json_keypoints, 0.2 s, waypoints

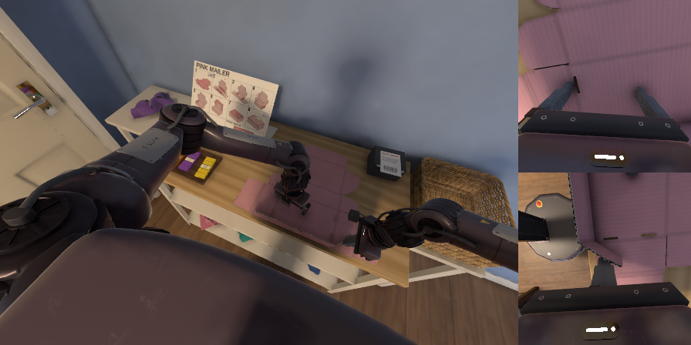R 392 -157 55, 0 26 -96, 100 0 0, 0. L 467 59 16, 13 -3 -99, -24 -97 0, 109. Base. Camera 115 30 701, 52 24 -82, 42 -91 0
{"right": {"points": [392.1, -188.1, 170.3, 382.0, -156.6, 54.6, 402.0, -156.5, 54.6]}, "left": {"points": [451.2, 63.1, 134.6, 451.9, -3.8, 15.7, 482.5, 122.0, 15.7]}, "base": [0.0, 0.0, 0.000]}

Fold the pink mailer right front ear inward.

{"right": {"points": [406.8, -158.8, 167.7, 396.3, -127.3, 51.9, 417.4, -127.3, 51.9]}, "left": {"points": [449.6, 63.0, 118.9, 450.0, -4.1, 0.0, 481.8, 122.0, 0.1]}, "base": [0.1, 0.0, 0.000]}
